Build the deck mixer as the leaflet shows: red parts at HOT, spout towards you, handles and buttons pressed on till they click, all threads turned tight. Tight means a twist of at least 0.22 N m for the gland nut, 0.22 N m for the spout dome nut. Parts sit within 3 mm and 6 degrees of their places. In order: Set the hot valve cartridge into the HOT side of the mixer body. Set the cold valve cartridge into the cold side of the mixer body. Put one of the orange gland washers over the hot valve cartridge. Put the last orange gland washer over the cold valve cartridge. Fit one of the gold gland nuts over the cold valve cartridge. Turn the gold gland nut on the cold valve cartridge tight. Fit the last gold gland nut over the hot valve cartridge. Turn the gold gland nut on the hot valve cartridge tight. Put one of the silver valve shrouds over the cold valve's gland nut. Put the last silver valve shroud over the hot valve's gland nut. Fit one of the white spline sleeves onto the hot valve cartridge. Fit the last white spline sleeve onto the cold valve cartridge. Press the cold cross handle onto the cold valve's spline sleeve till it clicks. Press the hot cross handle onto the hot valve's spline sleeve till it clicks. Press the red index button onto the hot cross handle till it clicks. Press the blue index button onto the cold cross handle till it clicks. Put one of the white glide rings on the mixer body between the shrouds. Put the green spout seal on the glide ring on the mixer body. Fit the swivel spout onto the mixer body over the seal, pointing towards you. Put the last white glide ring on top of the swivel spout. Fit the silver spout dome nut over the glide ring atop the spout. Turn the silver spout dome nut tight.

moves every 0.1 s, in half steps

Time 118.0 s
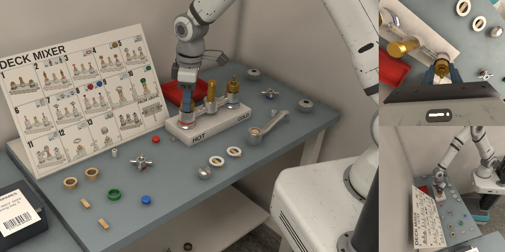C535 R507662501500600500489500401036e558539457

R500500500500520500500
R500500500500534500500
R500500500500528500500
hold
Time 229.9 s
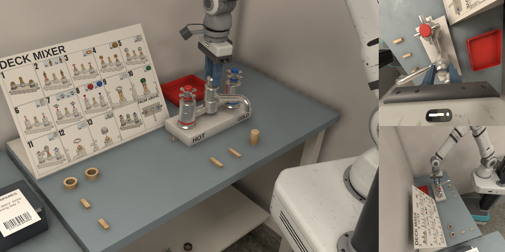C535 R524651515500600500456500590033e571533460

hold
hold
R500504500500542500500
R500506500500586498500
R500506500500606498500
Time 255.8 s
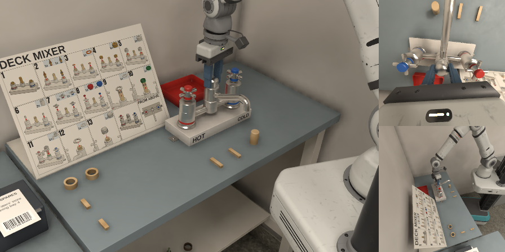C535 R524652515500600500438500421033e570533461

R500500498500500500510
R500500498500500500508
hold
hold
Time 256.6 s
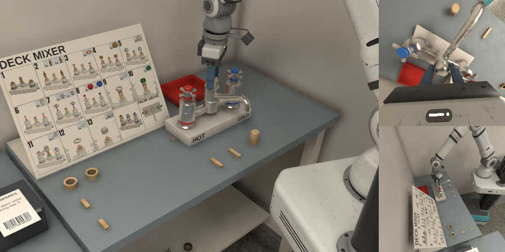C535 R524652515500600500483500402041e570534461

R500500498500392500500
R500500500500392500500
R500500500500392500500
R500498500500392502500
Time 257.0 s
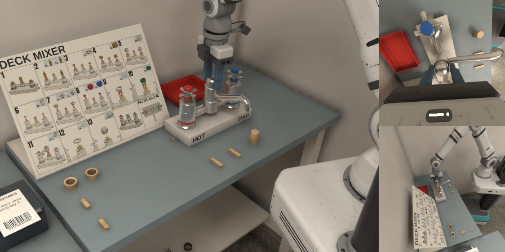C535 R524652515500600500557500418041e570534461

R500500500498392501500
R502500500500392500500
R502500500500392500500
R500498498500392500500
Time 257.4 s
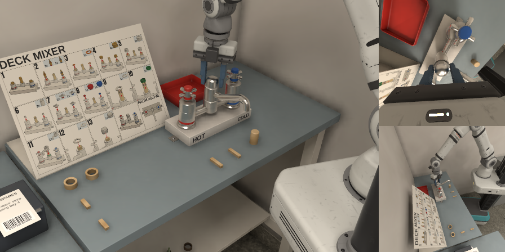C535 R525652515500600500598500482041e570534461

R500498500500392500500
R500500500500392500500
R500500500500392500500
R500500500500392502500
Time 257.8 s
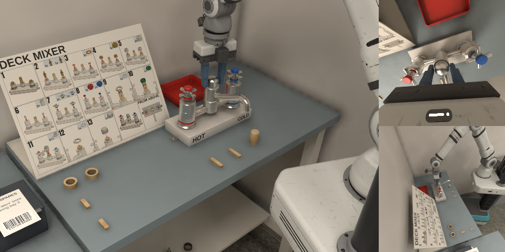C535 R525652515500600500583500556041e570534461

R500500500500392502500
R500500500500392500500
R500498500500392500500
R500500500500392500500
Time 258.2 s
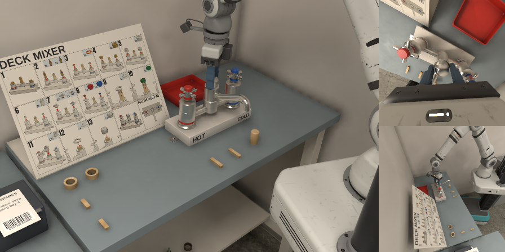C535 R524652515500600500519500598041e570534461

R502500500500392500500
R500500498500392500500
R500498498500392502500
R500498500500392502500
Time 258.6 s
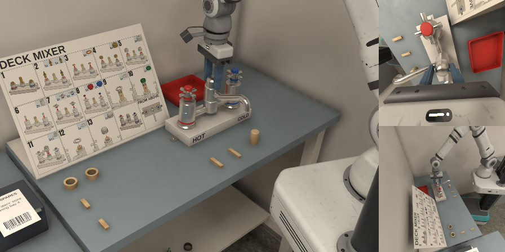C535 R525652515500600500444500583041e570534461

R500500500500392500500
R500500500500392500500
R500500500500392502500
R500498500500392502500
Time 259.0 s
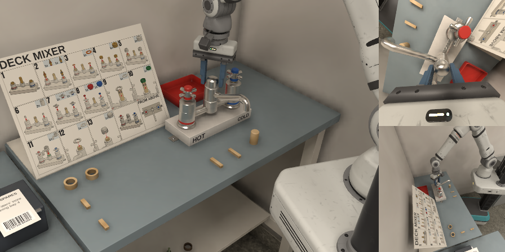C535 R525652515500600500404500529041e570534461

R500500500502416500500
R500500500502456500500
hold
hold
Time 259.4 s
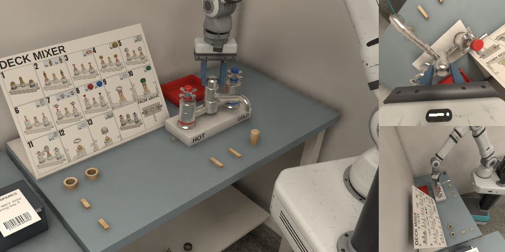C535 R525652515500600500400500491041e570534461

hold
R500500500500500500484
hold
hold
hold
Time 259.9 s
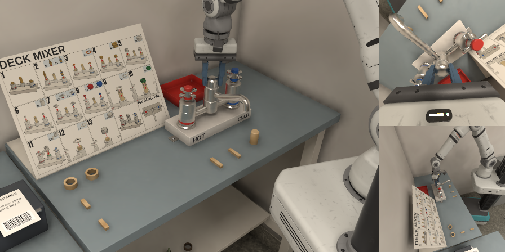C535 R524652515500600500400500490033e570534461

hold
hold
R500498500500524500500
R500498500500566500500
R500498500500596500500
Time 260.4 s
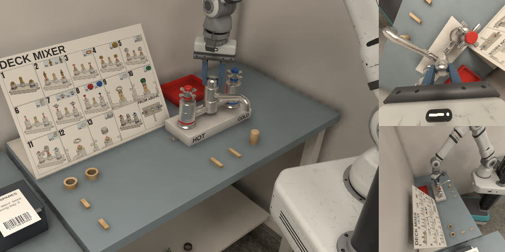C535 R524652515500600500402500521033e570534461

R500500500500606500500
R500500500498608500500
R500500500498610500500
R500500500499610498500
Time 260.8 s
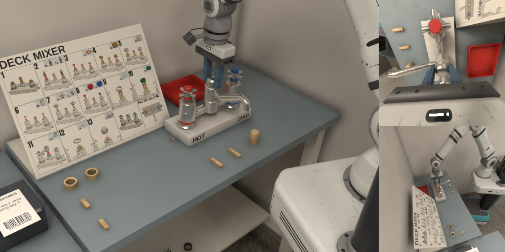C535 R524652515500600500437499578033e570534461

R500500500499608498500
R500500500499608498500
R500500498498608500500
R500500498498608500500
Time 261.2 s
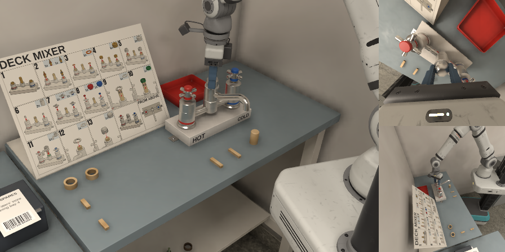C535 R524652515500600500520500598033e570534461

R500500498498608500500
R500500498498608500500
R500500498498608500500
R500500498498610500500
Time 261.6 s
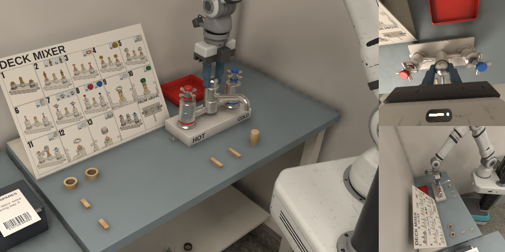C535 R524652515500600501583500556033e570534461

R500498498498610500500
R500498498498608500500
R500498498498608500500
R500498498498608500500
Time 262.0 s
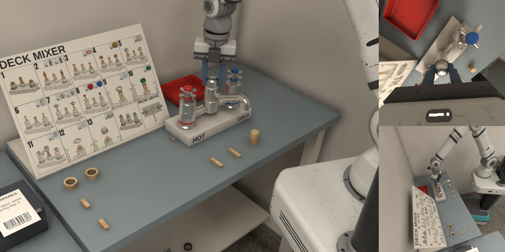C535 R524652515500600500598500481033e570534461

R500498498498608500500
R500498498500608498500
R500498500500608498500
R500498498498608500500
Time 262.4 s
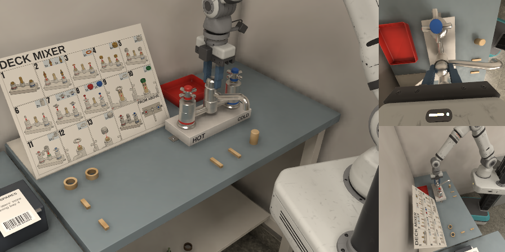C535 R524652515500600500564501423033e570534461

R500498498498610500500
R500498498498610500500
R500500500498610500500
R502500500500586498500
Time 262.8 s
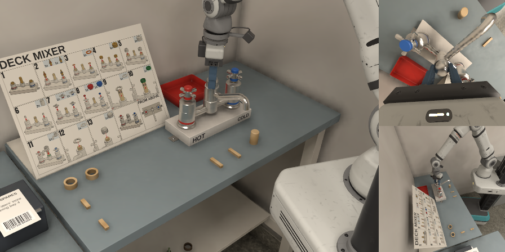C535 R524652515499600500492500400033e570534461

R502500499500546498500
hold
hold
hold
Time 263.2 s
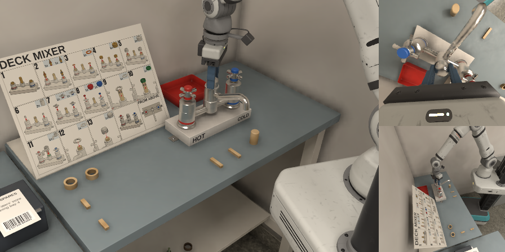C535 R525652515500600501473501404033e570534461

R500500500500520500500
R500500500500534500500
R500500500500528500500
hold
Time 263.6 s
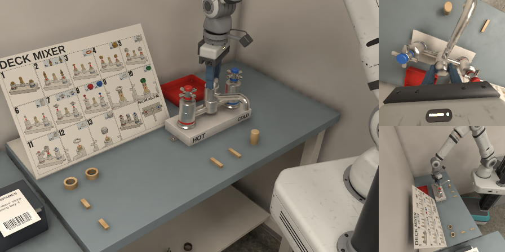C535 R525652515500600500459501409033e570534461

hold
R500500500500504500510
R500500500500502500509
hold
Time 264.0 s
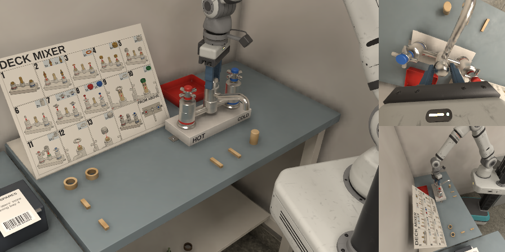C535 R525652515500600500458500409042e570534461

hold
hold
hold
R500476500500500502518
R500452498500496502500
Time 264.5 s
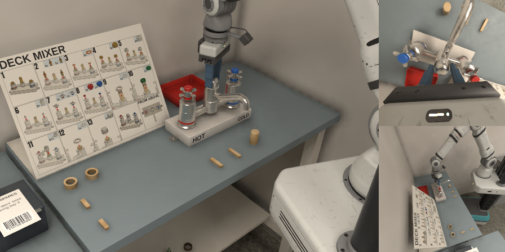C535 R524649516499600500458500409042e571533460

R506440493500472500500
R509442488500448500500
R514446483500434500500
R522448477500432500500
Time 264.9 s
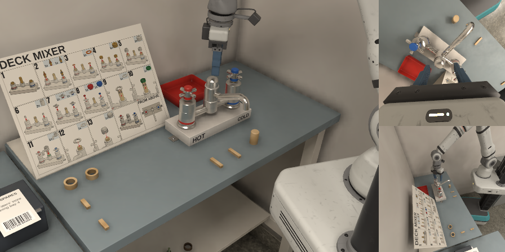C535 R527638513500600500494500400060e576528454

R526452471500432500500
R526454469498432500500
R526454471498432500500
R526454471500432500500
